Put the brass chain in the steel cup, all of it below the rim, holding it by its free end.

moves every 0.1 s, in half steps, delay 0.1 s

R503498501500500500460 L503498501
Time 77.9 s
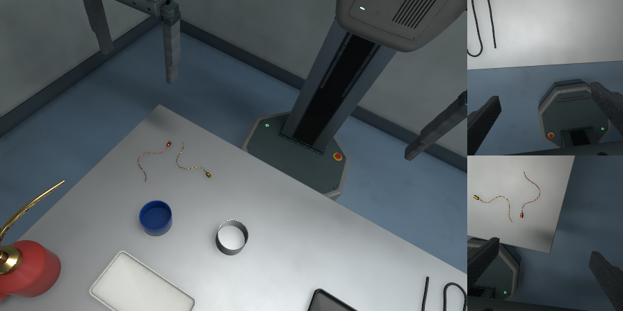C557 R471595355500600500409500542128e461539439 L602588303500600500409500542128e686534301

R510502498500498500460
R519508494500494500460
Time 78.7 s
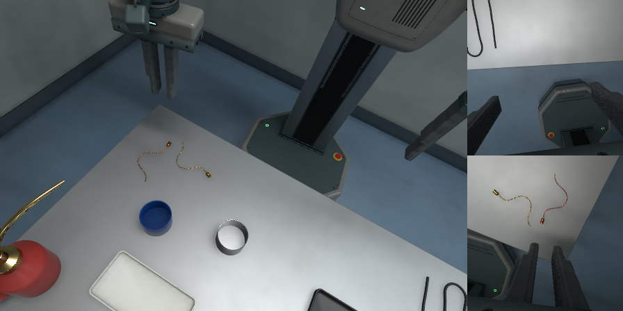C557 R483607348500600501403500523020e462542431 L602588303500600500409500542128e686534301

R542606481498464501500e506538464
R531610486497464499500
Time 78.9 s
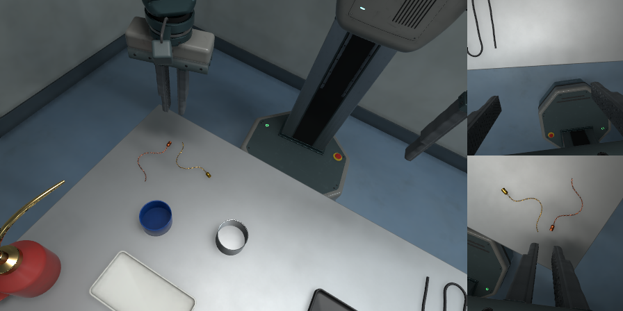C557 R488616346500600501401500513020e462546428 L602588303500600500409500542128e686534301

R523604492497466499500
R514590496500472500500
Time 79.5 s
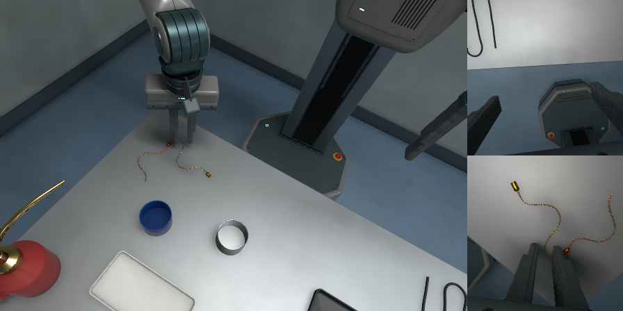C557 R491637344500600501401500489020e463555423 L602588303500600500409500542128e686534301

hold
hold
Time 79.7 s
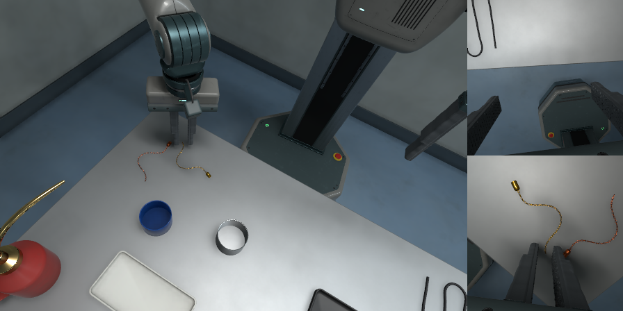C557 R492638344500600500401500489020e463556423 L602588303500600500409500542128e686534301

hold
hold
hold
R503496501
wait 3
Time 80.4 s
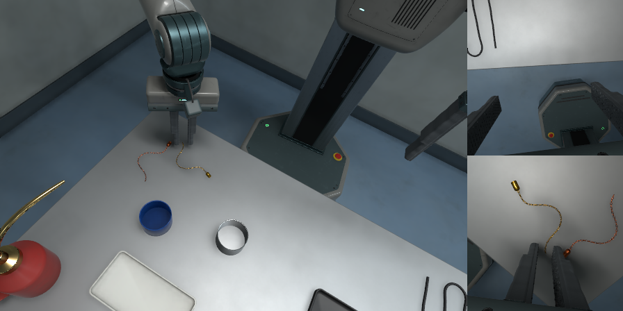C557 R492638344500600500401500489020e463556423 L602588303500600500409500542128e686534301

hold
R502502504
R500506504
R500512504
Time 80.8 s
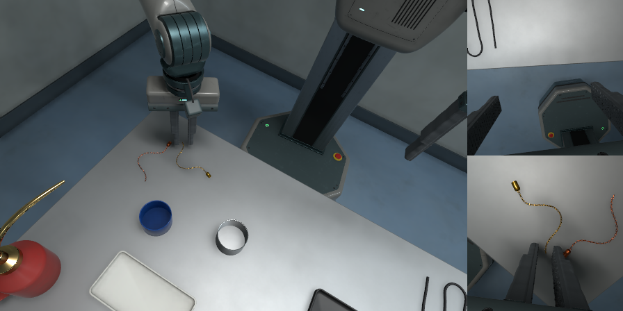C557 R492638344500600500401500489020e463556423 L602588303500600500409500542128e686534301

R501512502499500498500
R501512502
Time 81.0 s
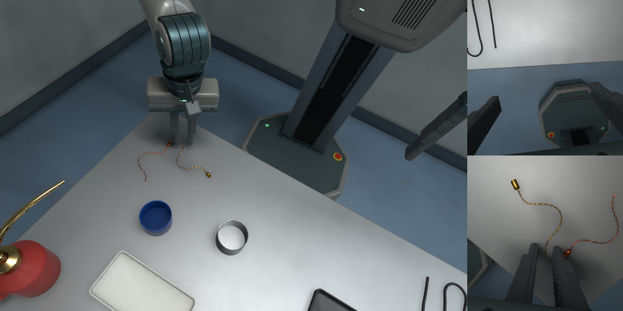C557 R492639344500600500401500489020e463557423 L602588303500600500409500542128e686534301

R501512502
R501512502
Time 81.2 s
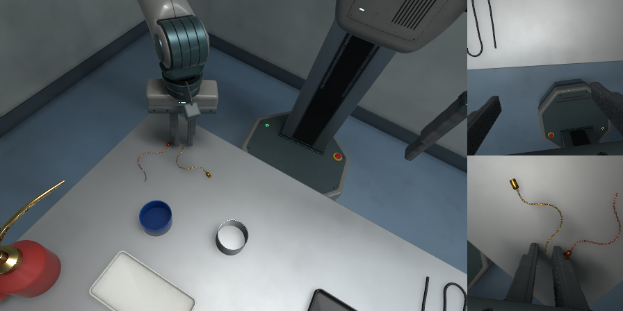C557 R491640345500600500401500489020e463557424 L602588303500600500409500542128e686534301

R503512501
R503512501
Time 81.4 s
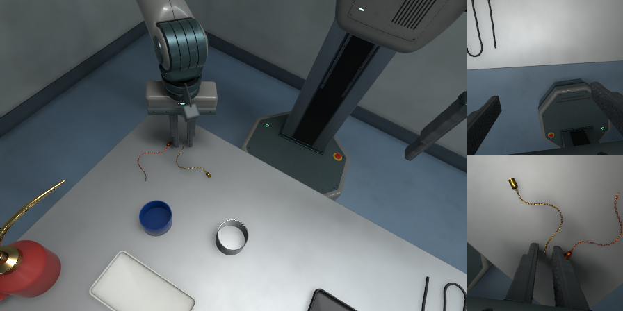C557 R491642345501600500401501489020e462558424 L602588303500600500409500542128e686534301

R503512501
R503512501
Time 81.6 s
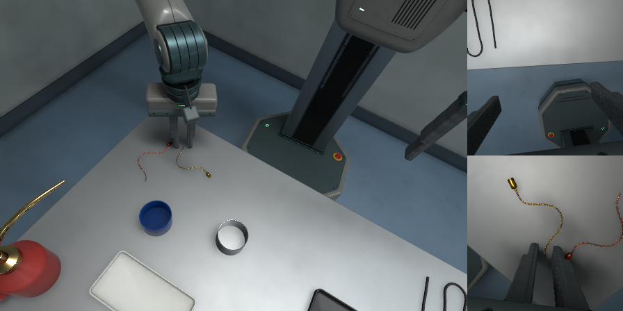C557 R491643345501600500401501489020e463558423 L602588303500600500409500542128e686534301

R501498502
hold
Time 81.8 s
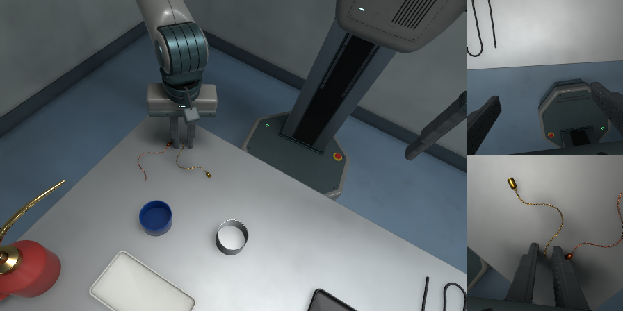C557 R491643345500600500401500489020e463559423 L602588304500600500409500542128e686534301

hold
hold
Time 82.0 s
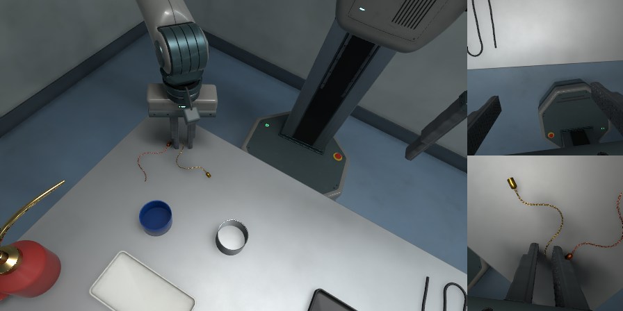C557 R491643345500600500401500489019e463559423 L602588303500600500409500542128e686534301

hold
R503498501
R503498501500500500480
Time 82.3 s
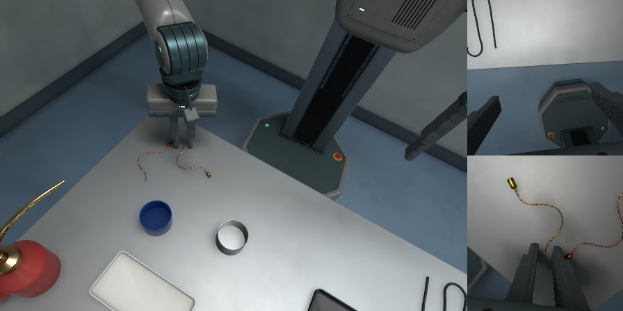C557 R491643345501600500401501489020e463559423 L602588303500600500409500542128e686534301

hold
hold
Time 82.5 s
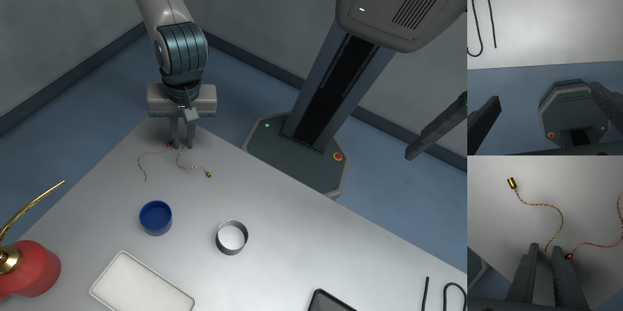C557 R491643345501600500401501489011e463559423 L602588303500600500409500542128e686534301

hold
hold
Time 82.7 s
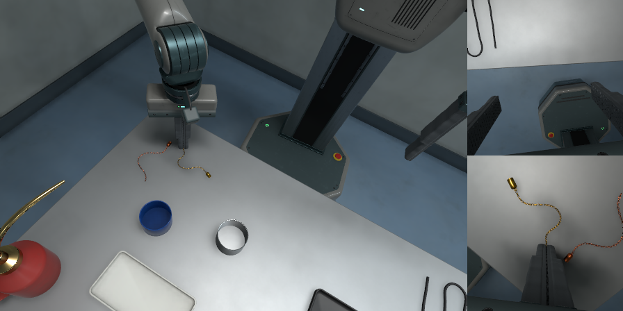C557 R491643345501600500401501489000e463559423 L602588303500600500409500542128e686534301

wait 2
R503496501
R510486493
R522470481
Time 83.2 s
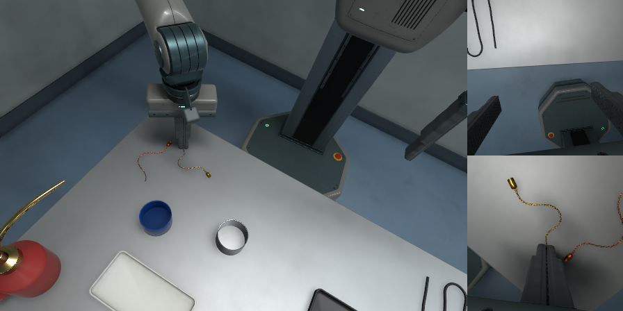C557 R492643345501600500401501489000e463559423 L602588303500600500409500542128e686534301

R538442463
R550418449
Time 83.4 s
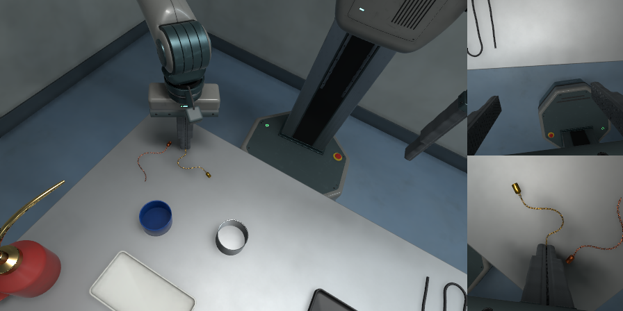C557 R493640343501600500401501489000e463558422 L602588303500600500409500542128e686534301

R559400441
R561394440
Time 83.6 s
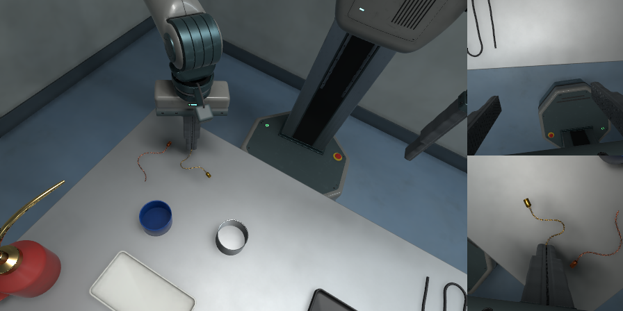C557 R498633338501600500401501489000e465555418 L602588303500600500409500542128e686534301

R552394450e533446437
R541394460501500502500
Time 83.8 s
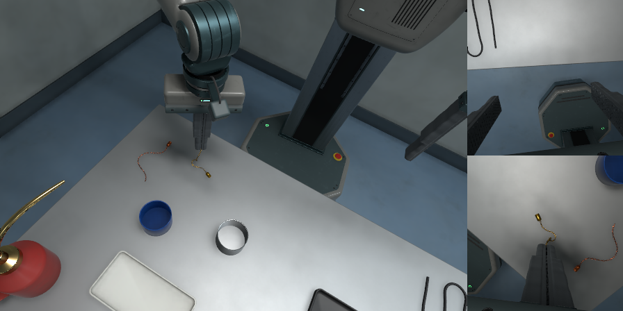C557 R503624333501600500401501489000e467551412 L602588303500600500409500542128e686534301

R528394465
R523396459
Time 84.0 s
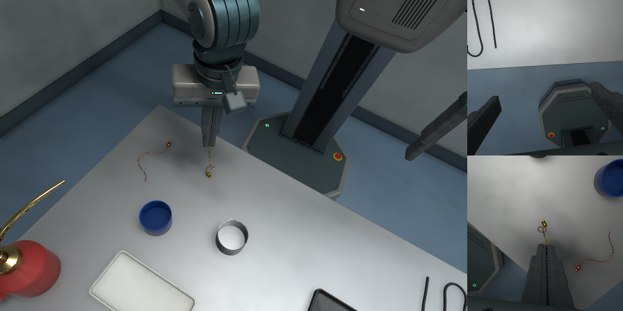C557 R506615329500600500401500489000e470546408 L602588303500600500409500542128e686534301

R525402438
R531414416
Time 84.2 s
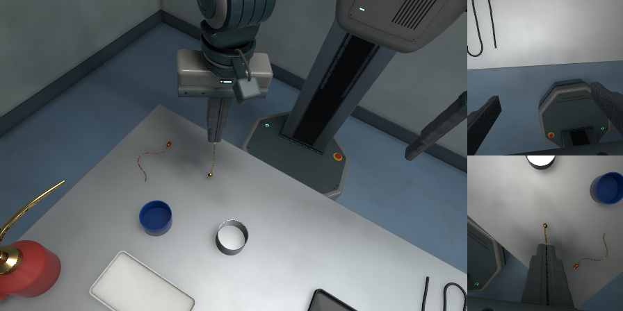C557 R508606326500600500401500489000e472542404 L602588303500600500409500542128e686534301

R541434394
R544456382
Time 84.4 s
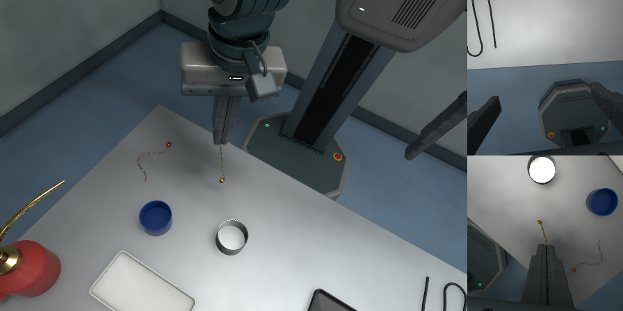C557 R510599318500600500401500489000e476538398 L602588303500600500409500542128e686534301

R544476382
R540490393e593492404
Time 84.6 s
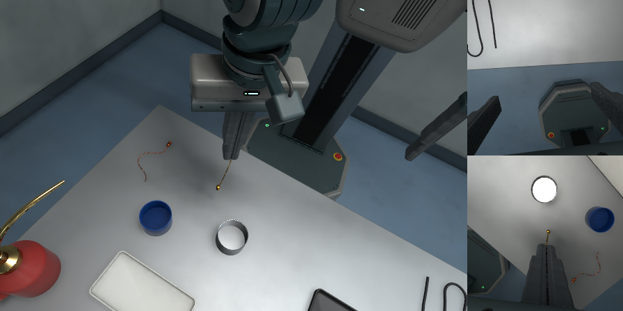C557 R514596308500600501401501489000e483536390 L602588303500600500409500542128e686534301

R532496416e580498423
R522498440
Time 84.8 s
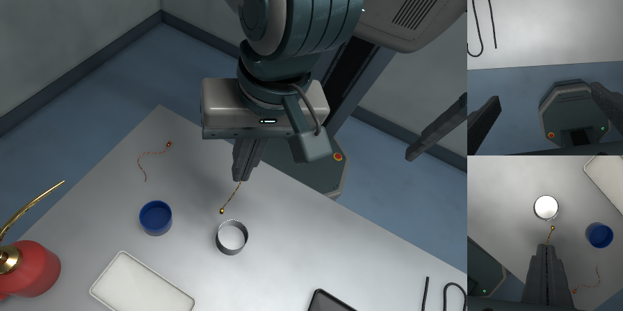C557 R518595298501600501401501489000e491536381 L602588303500600500409500542128e686534301

R511498466
hold
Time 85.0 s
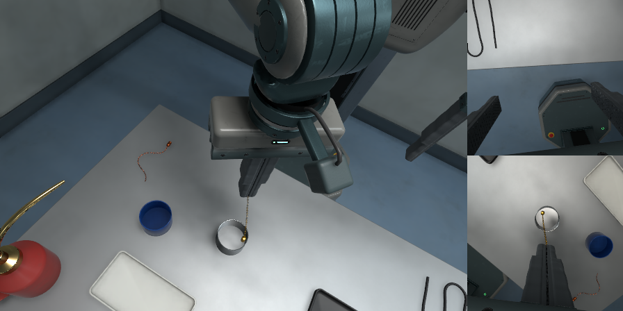C557 R520595293500600501401500489000e497535376 L602588303500600500409500542128e686534301

hold
hold
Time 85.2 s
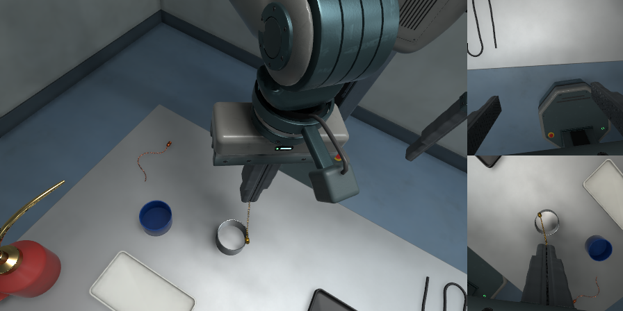C557 R520595292500600501401500489000e499535374 L602588303500600500409500542128e686534301

hold
hold
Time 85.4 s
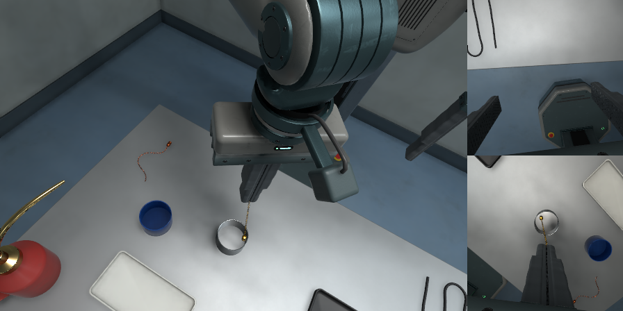C557 R520595292500600500401500489000e499535374 L602588303500600500409500542128e686534301

hold
hold
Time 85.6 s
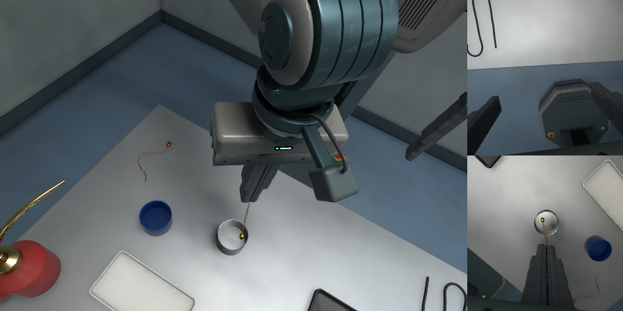C557 R520595292500600500401500489000e499535374 L602588303500600500409500542128e686534301

hold
hold
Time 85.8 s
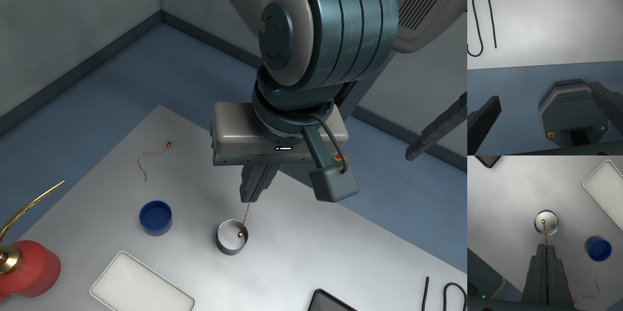C557 R520595292500600500401500489000e498535374 L602588303500600500409500542128e686534301

hold
hold
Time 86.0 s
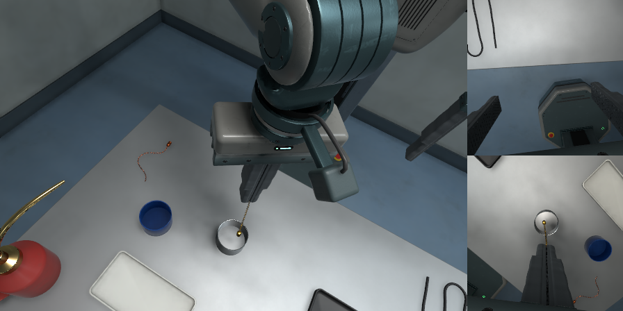C557 R520595292500600500401500489000e498535374 L602588303500600500409500542128e686534301

R499500503
hold
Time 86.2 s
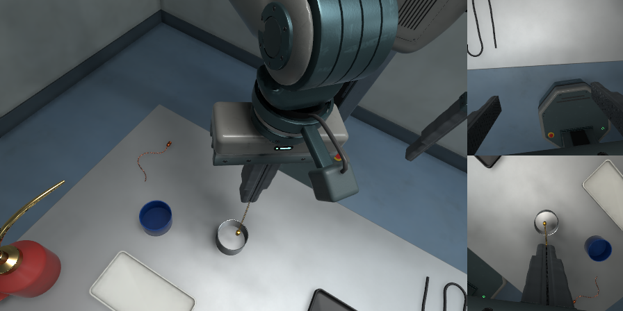C557 R520595292500600500401500489000e498535375 L602588303500600500409500542128e686534301

R500502504
R500508504
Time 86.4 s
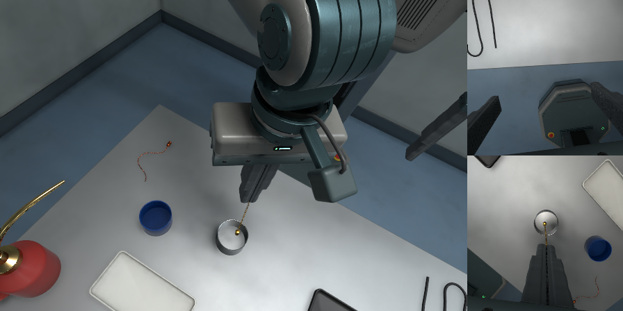C557 R519595292500600500401500489000e498535375 L602588303500600500409500542128e686534301

R500520504
R497538503
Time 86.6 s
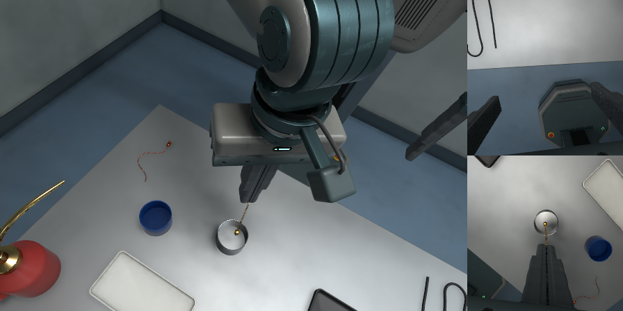C557 R519596292500600500401500489000e498536375 L602588303500600500409500542128e686534301

R499554503
R499568503
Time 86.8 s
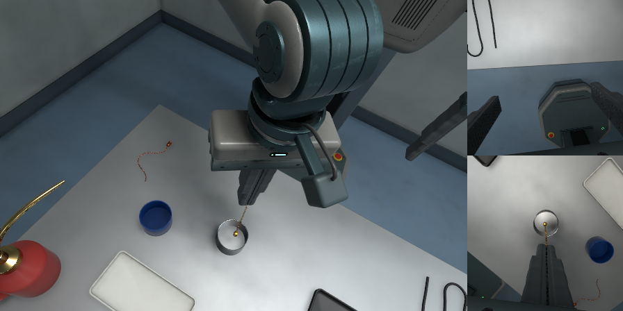C557 R519600292500600500401500489000e498537375 L602588303500600500409500542128e686534301

R501574502
R500580500
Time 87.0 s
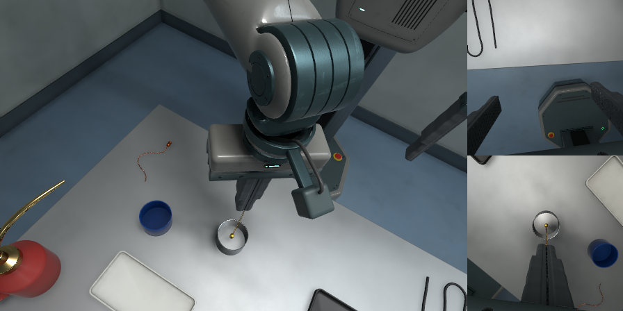C557 R519606292500600500401500489000e497540375 L602588303500600500409500542128e686534301

R500578500
R501580497
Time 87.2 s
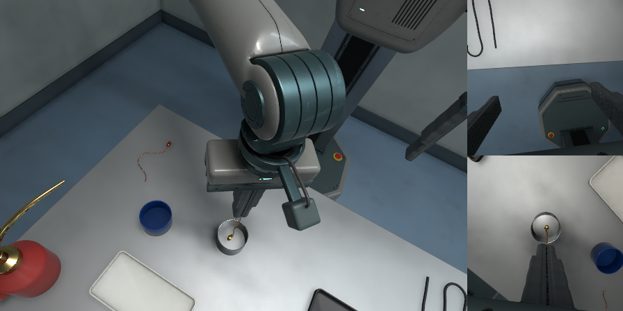C557 R519613292500600500401500489000e496544374 L602588303500600500409500542128e686534301

R500578496
R502578495
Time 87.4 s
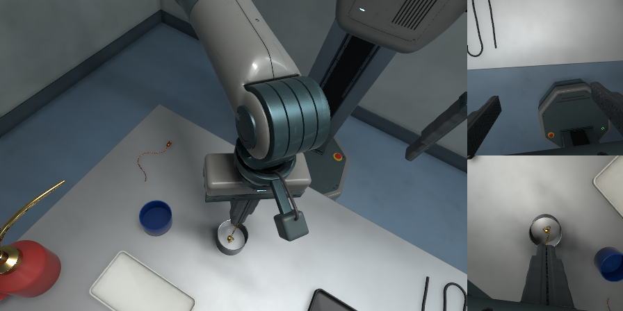C557 R519620292500600500401500489000e496548374 L602588303500600500409500542128e686534301

R502572495
R501560493
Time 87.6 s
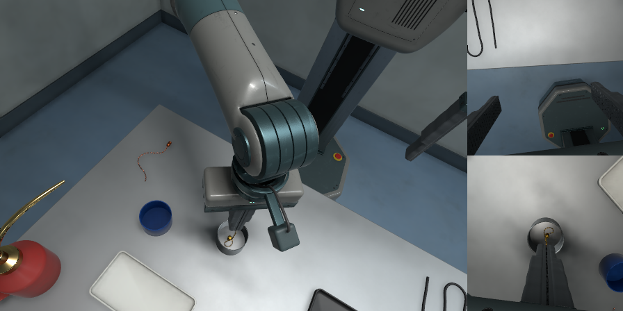C557 R519627291500600501401500489000e496552373 L602588303500600500409500542128e686534301

R502546495
R500530496
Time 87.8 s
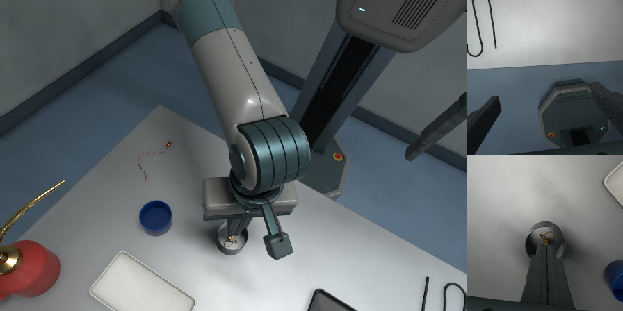C557 R519632290500600501401500489000e497555372 L602588303500600500409500542128e686534301

R502518499
hold
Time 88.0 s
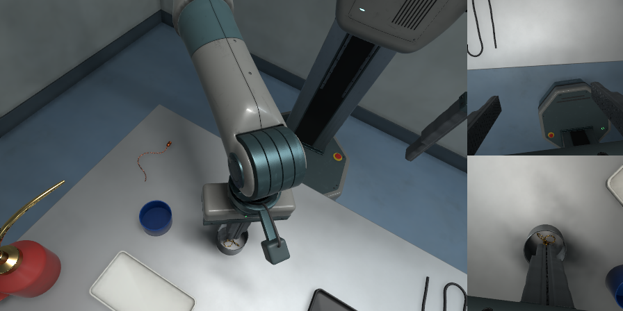C557 R519634290500600501401500489000e498557372 L602588303500600500409500542128e686534301

R501500502
hold
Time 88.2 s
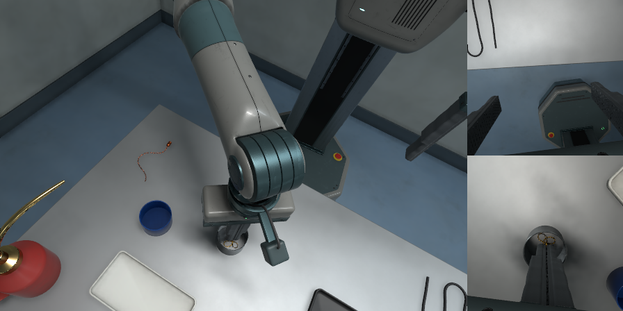C557 R519635289500600500401500489000e498558372 L602588303500600500409500542128e686534301

hold
R501498502500500500514
hold
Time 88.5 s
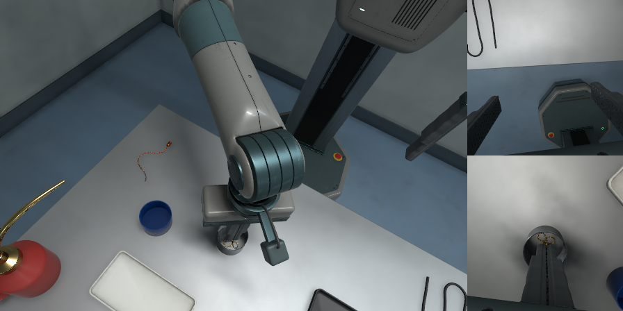C557 R519635289500600500401500489000e498558372 L602588303500600500409500542128e686534301

hold
hold
